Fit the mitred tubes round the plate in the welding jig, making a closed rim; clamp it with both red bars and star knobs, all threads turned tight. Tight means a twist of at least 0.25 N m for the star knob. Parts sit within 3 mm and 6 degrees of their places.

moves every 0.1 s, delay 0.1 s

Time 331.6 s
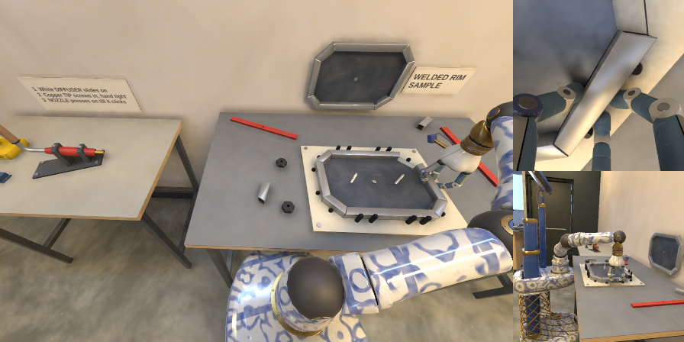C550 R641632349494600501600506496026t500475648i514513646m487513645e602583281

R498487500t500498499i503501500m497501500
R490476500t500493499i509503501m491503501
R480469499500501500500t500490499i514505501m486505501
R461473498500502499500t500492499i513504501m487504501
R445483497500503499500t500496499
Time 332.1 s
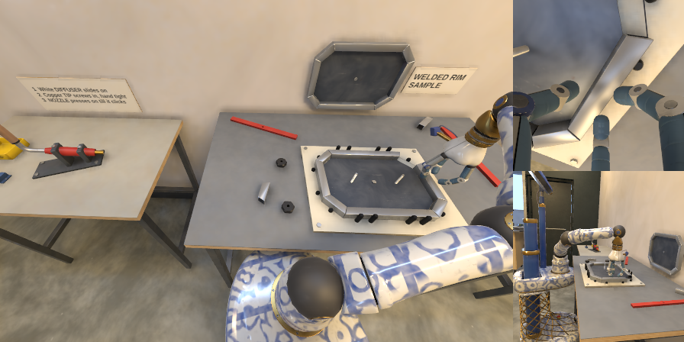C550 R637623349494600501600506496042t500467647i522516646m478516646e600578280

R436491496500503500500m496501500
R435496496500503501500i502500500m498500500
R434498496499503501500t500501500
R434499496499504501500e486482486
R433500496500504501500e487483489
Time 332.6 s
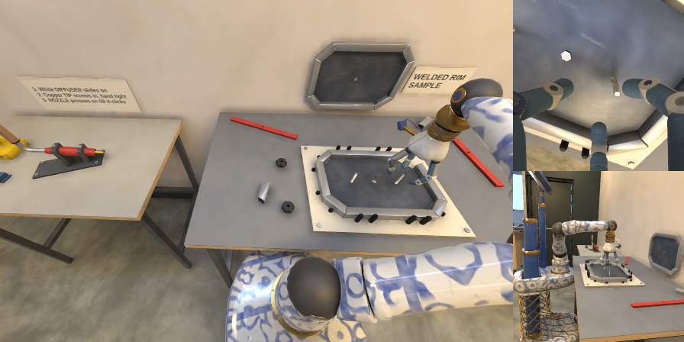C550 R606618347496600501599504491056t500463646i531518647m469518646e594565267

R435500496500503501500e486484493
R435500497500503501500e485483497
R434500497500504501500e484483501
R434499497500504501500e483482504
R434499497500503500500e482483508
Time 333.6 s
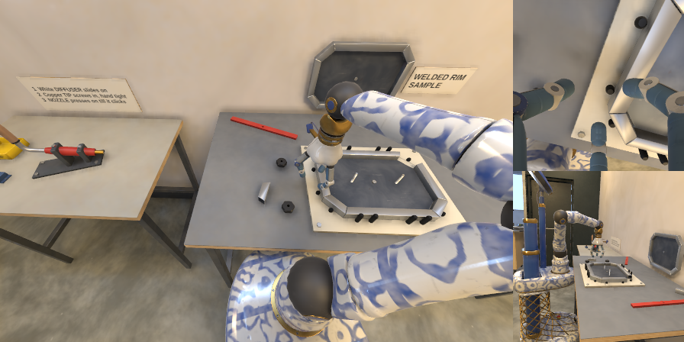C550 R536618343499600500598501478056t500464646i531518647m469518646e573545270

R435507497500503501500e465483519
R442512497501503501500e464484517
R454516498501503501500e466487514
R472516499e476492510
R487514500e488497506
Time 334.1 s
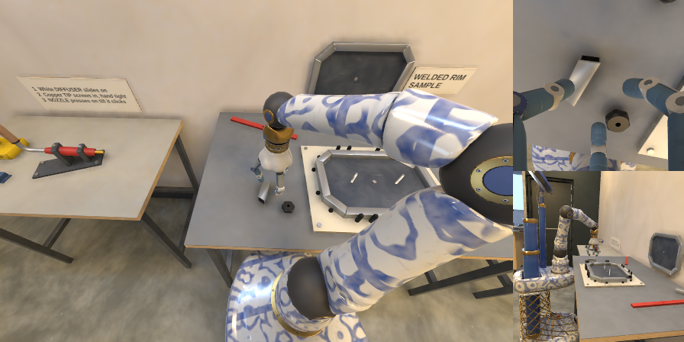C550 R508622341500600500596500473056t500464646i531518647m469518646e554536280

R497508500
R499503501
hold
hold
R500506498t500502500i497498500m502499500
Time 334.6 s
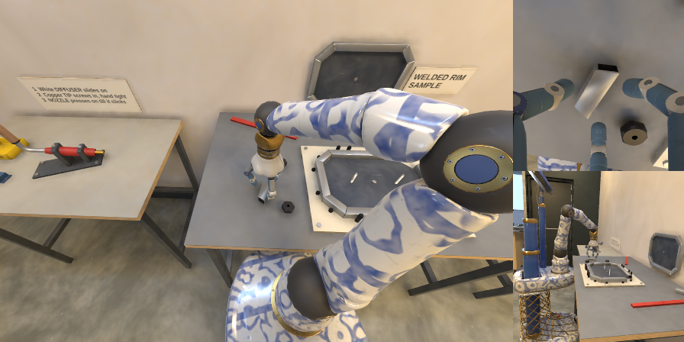C550 R502628341499600500596501472056t500464646i531518647m469518646e550535281

R500513496t500508500i493496500m507496500
R500517497t500511500i490494500m510494500
R500516498t500511500i489494500m510494500e494499505
R500510500t500511500i490494500m510494500e497500504
Rt500502499i497498498m502498499
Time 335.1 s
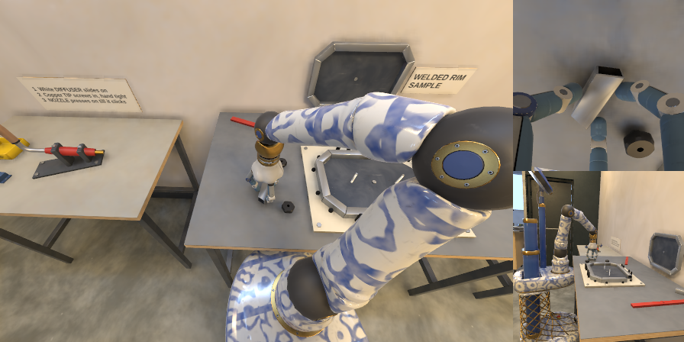C550 R502633339499600500596501472039t500473646i524514647m476514646e548534282

Rt500505497i496496496m504496497
Rt500506496i495494496m505494496
Ri494495496m506495496
Rt500508497i493494497m507495497
Ri494495498
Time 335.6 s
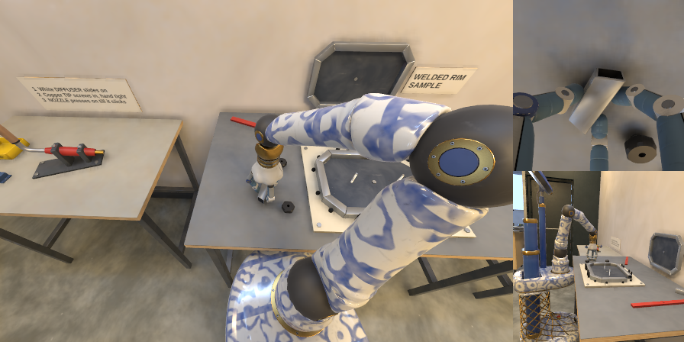C550 R502635339499600500596501472030t500475646i518512645m482512645e548534282

R500498500
R500493500
R501486500
R503473500500499500500e514504494
R509462502499498500500e522506493
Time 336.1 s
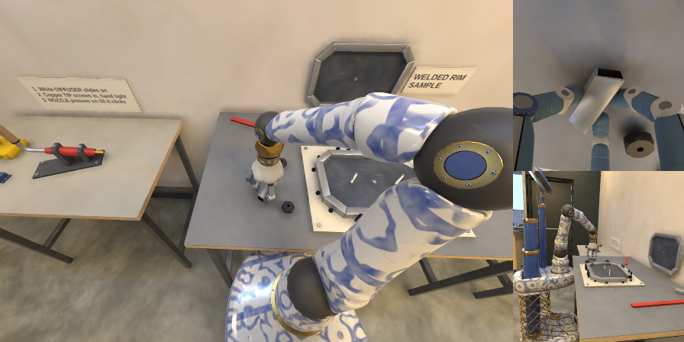C550 R502632339499600501596501472026t500475646i515512645m485512644e549535281

R526462507499494499500e529510493
R543469511500491499500e534514492
R554479514500488499500e536517492
R558488515500487499500e533517494
R560494516500487499500e531518496
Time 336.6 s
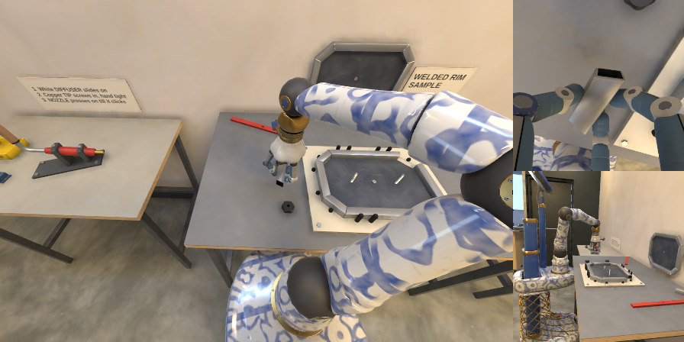C550 R515616343499600501598501482026t500475646i515512645m485512644e565541277

R561498515500487499500e529518497
R561500515500487498500e526519498
R560500515500487498500e524520500
R561500516500486498500e522520502
R562501516500486498500e521520503
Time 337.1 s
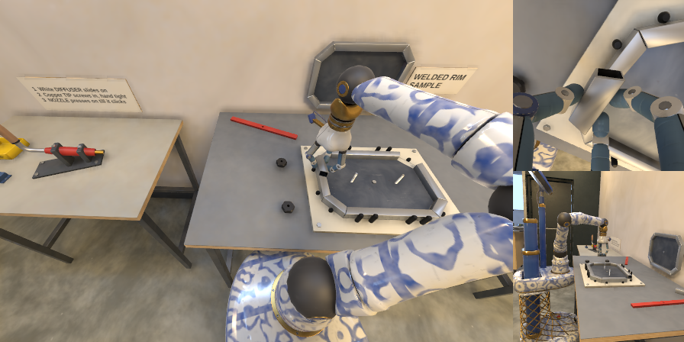C550 R550613352499600501600500508026t500475646i515512645m485512644e580551276

R560501515500487498500e519520505
R560501515500487498500e517520507
R560500516501487498500e515519510
R561500516501486498500e513519513
R561500516500486498500e511518516
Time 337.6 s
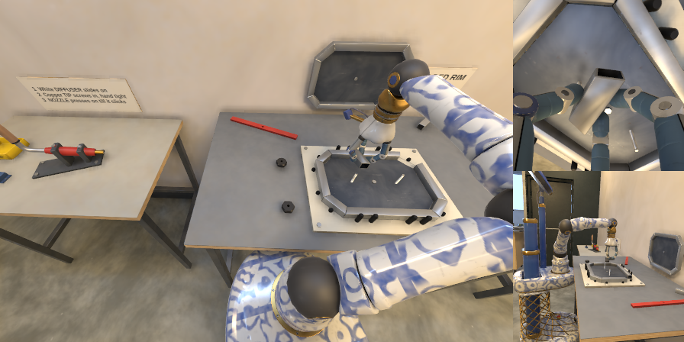C550 R582613360500600502595499531026t500475646i515512645m485512644e590562279

R560501516500486498500e508518520
R560501516500487498500e506518524
R560502516500487498500
R560504516500487499500
R558506516499487499500
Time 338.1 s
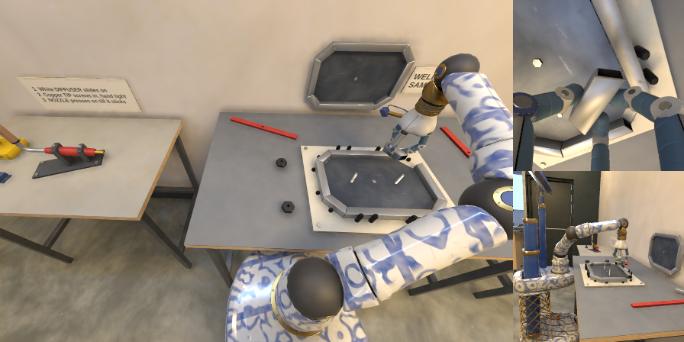C550 R613614368500600502585498553026t500475646i515512645m485512644e595572291

R549510514499489499500
R538513512498491499500
R525514507498494499500
R511514504499497499500
R504510501
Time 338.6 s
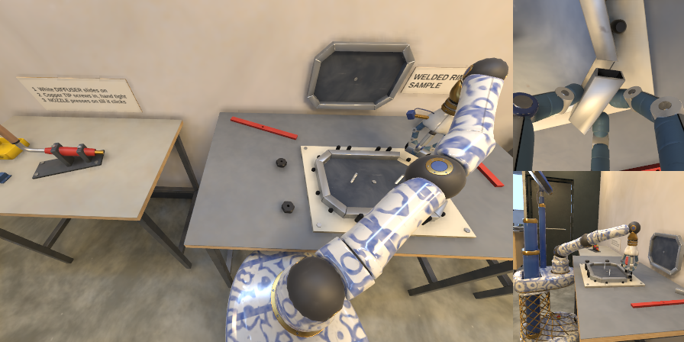C550 R636620374498600500574501567026t500475646i515512645m485512644e588583314

hold
R500500502
hold
hold
hold
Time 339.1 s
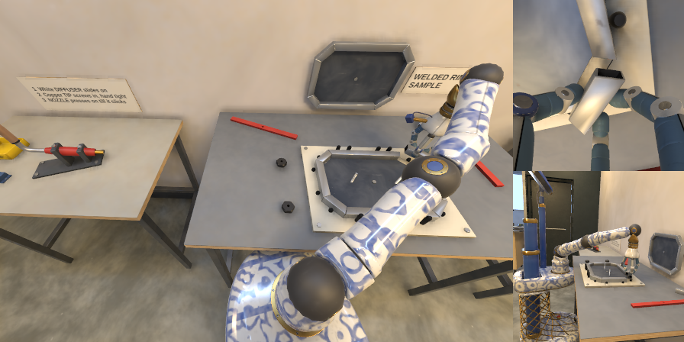C550 R637623375499600500574501568026t500475646i515512645m485512644e589584315

R500501500500499500500
R500502501501499501500
R500504502501498502500
R500505502501498502500
R500505502
R501505500
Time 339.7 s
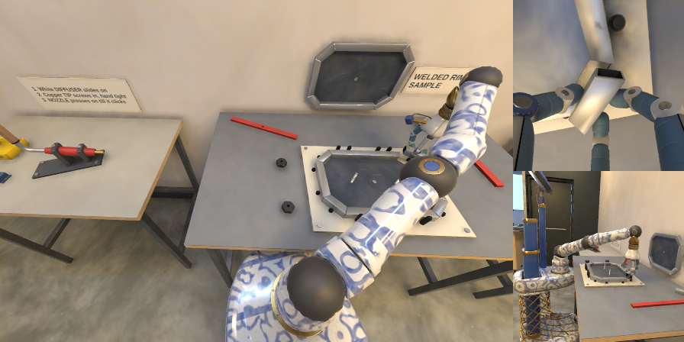C550 R637624376497600501572502569026t500475646i515512645m485512644e589586316

R500505500500500501500
R500505500
R499505500
R498505498499500501500
R498505498
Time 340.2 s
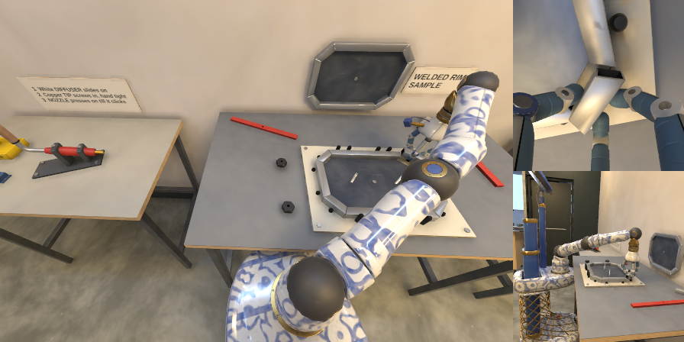C550 R637627376496600501572502570026t500475646i515512645m485512644e590587315

R497505498
R498505498
R499504499
R500505500
R500505499
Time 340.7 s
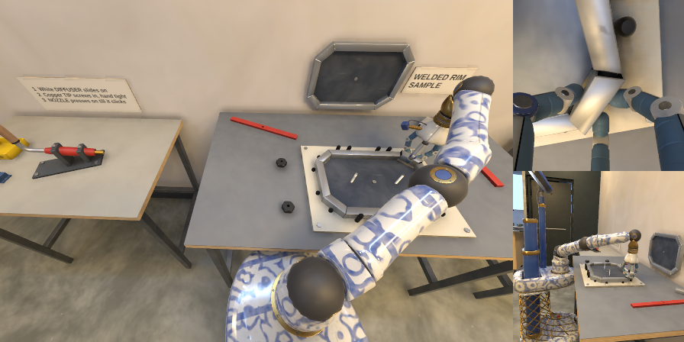C550 R636630375495600500572503570026t500475646i515512645m485512644e593587311

R500505499
R500506500
R500504500
hold
hold
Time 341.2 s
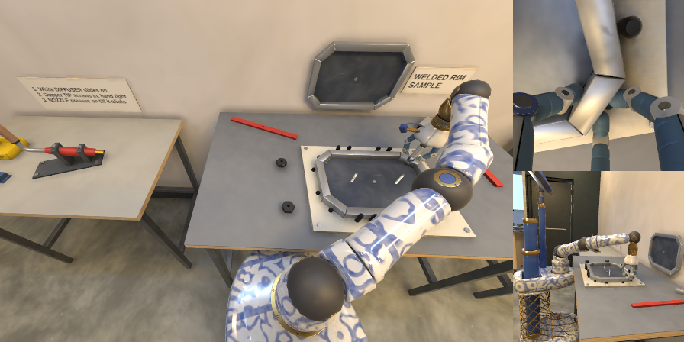C550 R636632375495600500572503569025t500475646i514511645m486512644e594588309

Rt500508498i498495498m501496499
Rt500498502i507501503m492501504
Rt500478506i522510506m473512508
Rt500459505i543522506m460519507
Rt500456501i542523502m459522501
Rt500467498i533518497m465520496
R501503500t500480495i521512495m474515494
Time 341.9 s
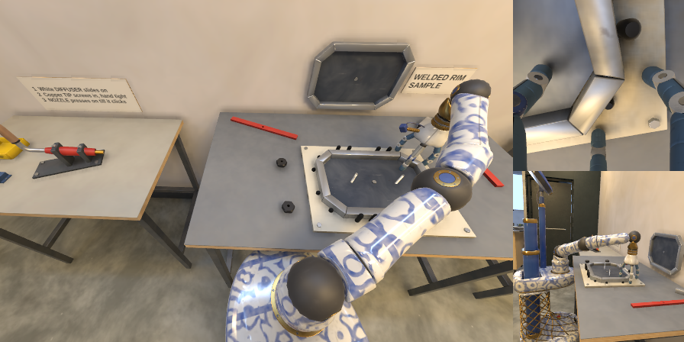C550 R636632375495600500572503570111t500434651i555532651m448530652e594588309

Rt500488496i512507496m482511493
Rt500492497m493504497
Rt500495498m498501499
Rm502499501
R500498500t500507500i498498500m505497501
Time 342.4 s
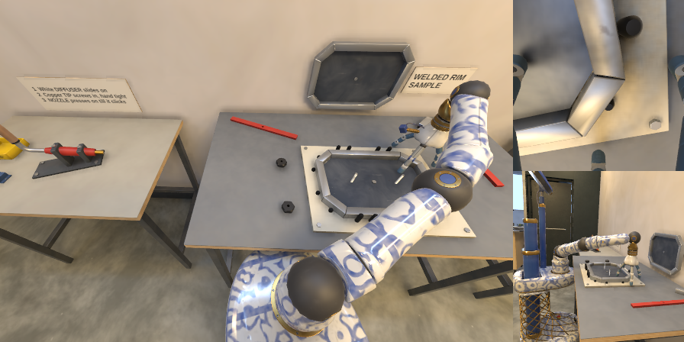C550 R636633375495600500572503570142t500417646i571541647m427542646e594588309

R499492500t500514500i492495500m509495501
R496485501501499499500i490494500m511494500
R485477506t500509500i490495500m510494500
R472473512502498499500t500506500i491495500m509495500
R457476518502496499500t500505500i491495500m510494500
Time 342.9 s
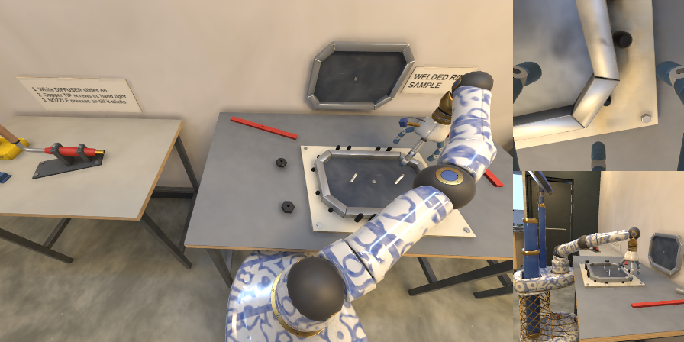C550 R632625377496600502571502570121t500432647i559534647m441534647e593585309

R449483521502496499500t500505500i491494500m510494500
R444491524502496500500t500505500i491494500m509495500
R442495524503496500500t500507500i491494500m510494500
R442498524503495500500t500508500i490495500m510494500
R441499524502495500500t500508500i490495499m510494499
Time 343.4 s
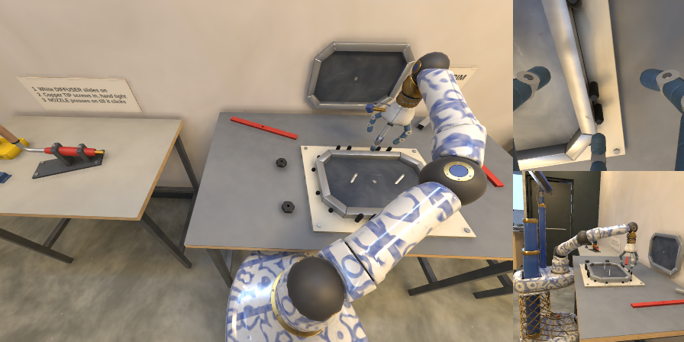C550 R607619387498600505566498575097t500440647i547527647m453527647e590578307

R442501525502495501500t500508500i490494495m510494494
R443500524502495501500t500508500i490494490m510494489
R443500524502496500500t500508500i490494487m510494487
R442500524502496500500t500511495i496498494m504498494
R442500524502495500500t500512491i497498495m503499496
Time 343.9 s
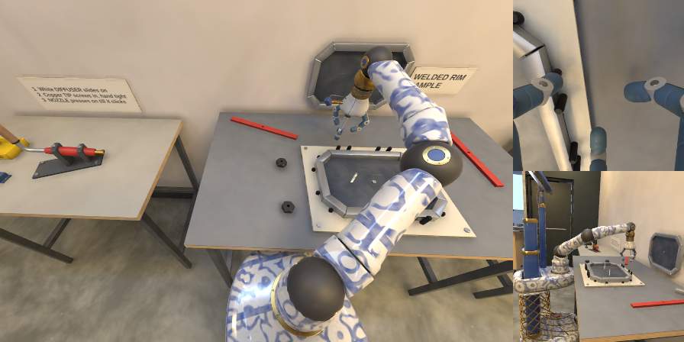C550 R573619401498600508559494581060t500454647i530517636m471517635e583575315

R443500524502495500500t500511488
R443500524502495500500t500508494i497498498m503498498
R443499524503495500500t500504501i495497497m505497497
R442500524503496499500t500499500i500500499m500500499
R443501524502496499500t500501497i501501500
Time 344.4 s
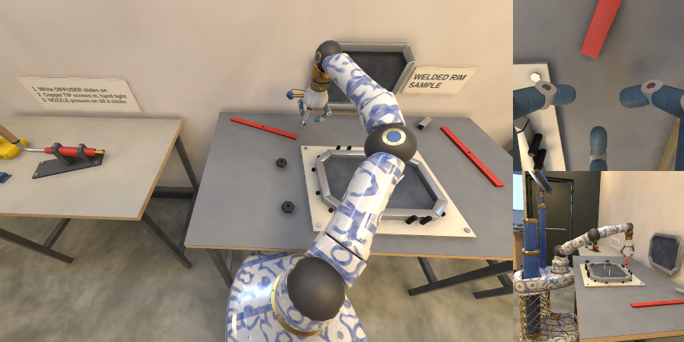C550 R543619414498599511551491585045t500467638i526514632m475515632e568574329

R442502525502495499500t500500496
R443505524502495499500t500501497m498501501
R444511524501496499500
R448519522499496499500
R459528518498497499500
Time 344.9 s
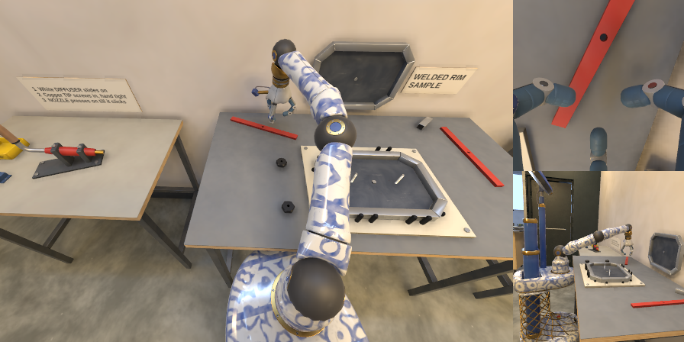C550 R513623426499599512544490589048t500468633i527516633m472516633e543579343

R473532512497498499500
R486527507497499499500
R494518503
R500508500
hold
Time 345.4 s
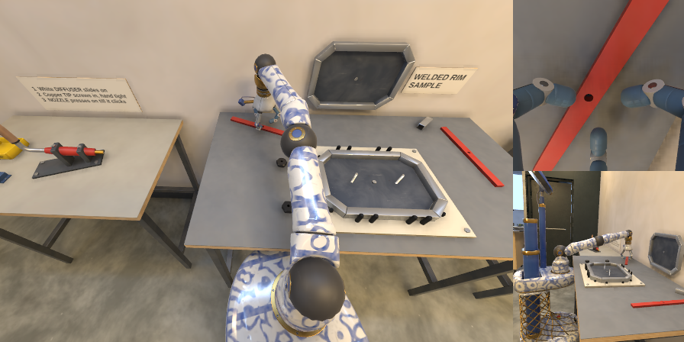C550 R502636430500600507542493591048t500468633i527516633m472516633e524590349

hold
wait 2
R500500500
R500502500
R500504499499500500500
R500505499
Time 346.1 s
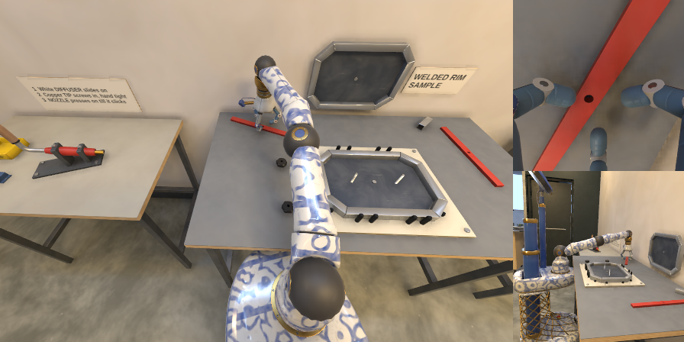C550 R503636430500600508542493590048t500468633i527516633m472516633e526590349

R499505499
R500505499
R500505500
R500505500
R500506500
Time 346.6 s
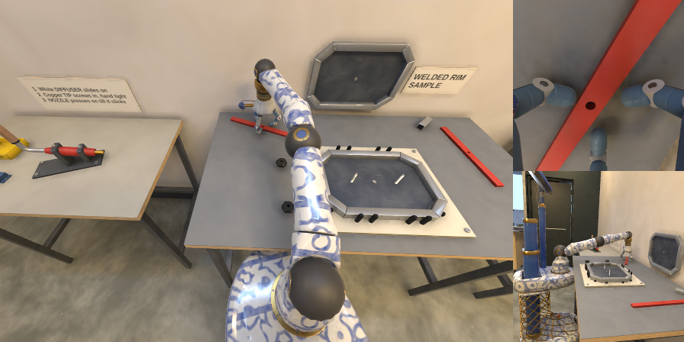C550 R502639430500600507542494591048t500468633i527516633m472516633e527591349

R501505500
R500500500
hold
hold
hold
Rt500499501
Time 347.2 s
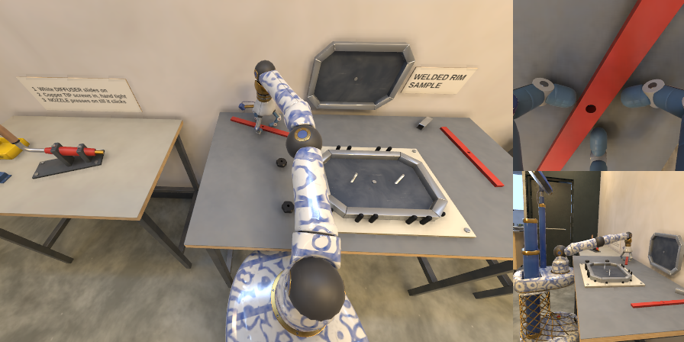C550 R502640430500600507542494591048t500468633i527516633m472516633e528591349

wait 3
R499501499
R499501498t500499501
R499501497499500500500
R497501495
R495501491498500500500t500498501
R495500490
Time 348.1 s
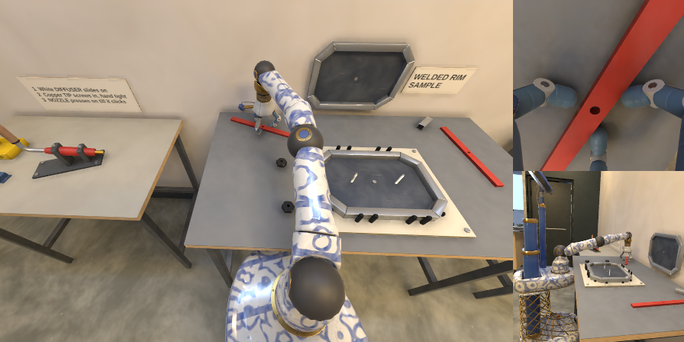C550 R502640429500600506542495591047t500469633i527516633m472516633e529591349

R496499492
R497499495499500500500m500498500
R499499498i501498500
Rt500499500i501497499m500497499
hold
